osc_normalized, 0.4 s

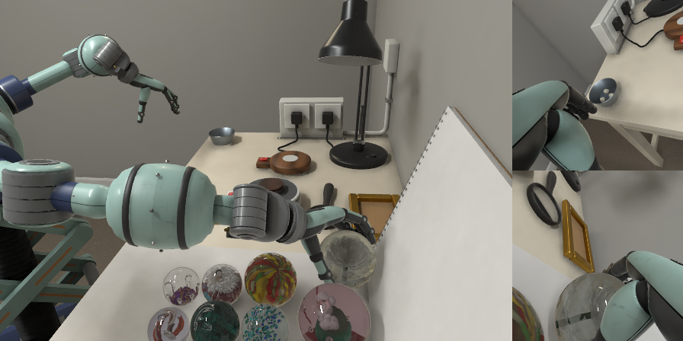R 534 -810 63, 35 -41 -84, 93 29 24, 95, tips 17 -7 124, 22 106 124, 5 101 126, -12 96 122. L 508 -47 143, 0 0 -100, -100 0 0, 96, tips 15 12 123, 21 -106 124, 4 -106 125, -13 -107 122. Camera 137 -1175 509, 48 76 -45, 83 -56 -6

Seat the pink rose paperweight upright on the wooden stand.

[0.005, 0.014, 0.012, 0.000, 0.000, 0.000, -0.67, -0.010, 0.000, 0.000, -0.006, 0.007, -0.001, 0.000, 0.000, 0.000, 0.006, 0.001, -0.002, 0.000, 0.000, 0.000, 0.000, 0.000, 0.000, -1.00, 0.000, 0.000, 0.000, 0.000, 0.000, 0.000, 0.000, 0.000, 0.000, 0.000, 0.000, 0.000]
